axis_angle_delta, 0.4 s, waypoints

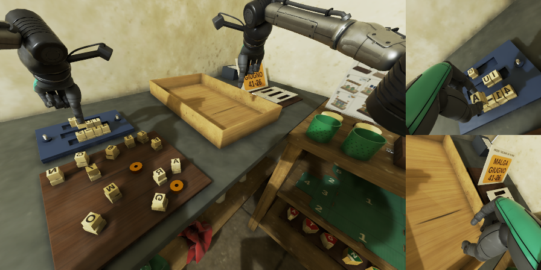R 792 -257 162, -1 -2 -100, 92 -40 0, 20, tips 16 22 124, 15 71 126, 7 43 74, -10 41 66, -22 39 60. L 697 245 89, -2 0 -100, -82 -57 1, 7, tips 15 -30 124, 16 -59 125, 7 -45 63, -11 -43 55, -22 -42 51. Base. Head -10 14. Camera 261 -17 326, 79 -18 -58, -17 -98 7

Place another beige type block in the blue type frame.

right position: 0.0 0.0 0.0; gripper: 2.0; thumb: 0.0 -0.1 0.0; index: 0.0 0.0 0.0; middle: 0.0 0.0 0.0; ring: 0.0 0.0 0.0; little: 0.0 0.0 0.0
left position: 4.3 8.0 -0.6; rotation: -0.13 -0.73 -0.67 0.7; gripper: 0.0; thumb: 0.2 -2.0 -0.6; index: 0.3 2.0 -0.8; middle: 0.0 0.0 0.0; ring: 0.0 0.0 0.0; little: 0.0 0.0 0.0
base: 0.0 0.0 0.0
